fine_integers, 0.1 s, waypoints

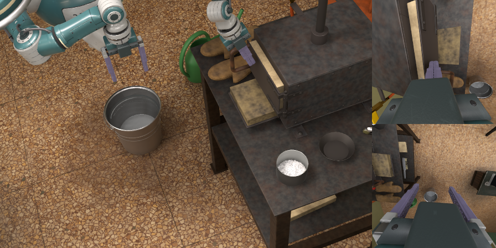R 289 59 1187, 0 0 -100, 0 -100 0, 80. L 246 436 1017, 14 35 -93, 3 -94 -35, 0. Camera 1364 -15 2311, -60 11 -80, 33 94 -11
28921,5871,118719,-31408,15,-20,8000,24582,43560,101731,-27795,-56,-1980,0

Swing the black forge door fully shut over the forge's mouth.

28932,5837,118723,-31411,17,-23,8000,25248,40298,105331,-27815,-90,-2003,4000
